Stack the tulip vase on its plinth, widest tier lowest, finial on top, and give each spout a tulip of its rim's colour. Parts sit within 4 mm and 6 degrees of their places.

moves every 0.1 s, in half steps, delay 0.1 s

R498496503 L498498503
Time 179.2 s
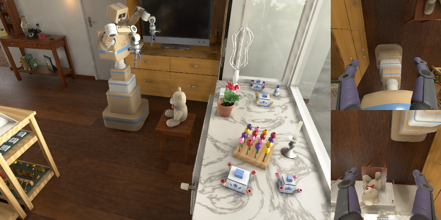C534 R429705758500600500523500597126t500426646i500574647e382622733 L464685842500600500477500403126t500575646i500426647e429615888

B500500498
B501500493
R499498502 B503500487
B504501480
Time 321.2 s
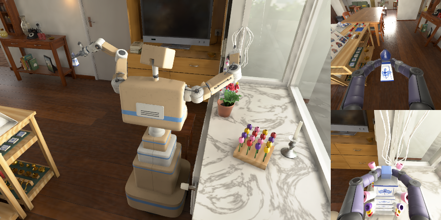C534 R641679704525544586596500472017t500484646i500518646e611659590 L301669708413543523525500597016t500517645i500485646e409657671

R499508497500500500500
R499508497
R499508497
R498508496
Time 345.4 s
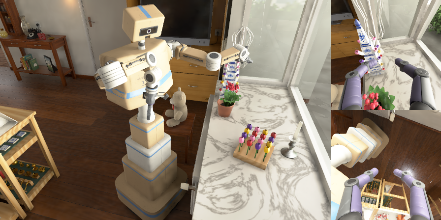C534 R472668488485599506495505400036t500473646i500526647e441592449 L648666649539552576589500455042t500529646i500471647e569632575

B486481424
B485479420
B485479418
B485479418
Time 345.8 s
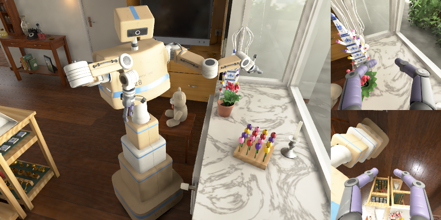C534 R444668485487599509473505404036t500473646i500526647e406592454 L652666603554552565577500436042t500529646i500471647e558632548

B484478416
B484478415
B485480419
B485480420
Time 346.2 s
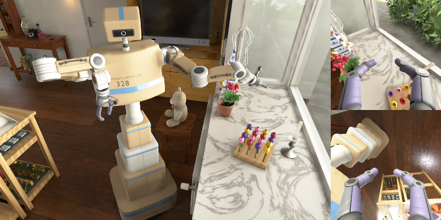C534 R414669489490599512451505413036t500473646i500526647e370592468 L644666553569552551559500420042t500529646i500471647e540632523

B485480423
B487482430
B488483434
B489485441
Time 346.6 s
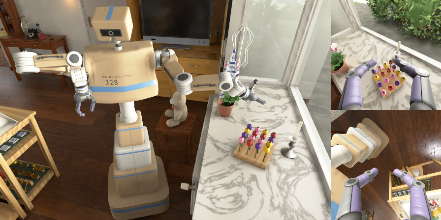C534 R387669499493599514433505426036t500473646i500526647e340592489 L626666510578552534540500408042t500529646i500471647e518632504

B490486449
B492488457
B494491464
L501498503 B495493472
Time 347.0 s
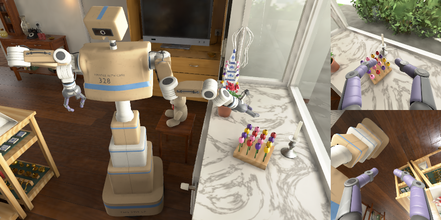C534 R371669510495599515422505438036t500473646i500526647e322592507 L608666484583552521525500403042t500529646i500471647e501632494

B497495482
hold
hold
hold
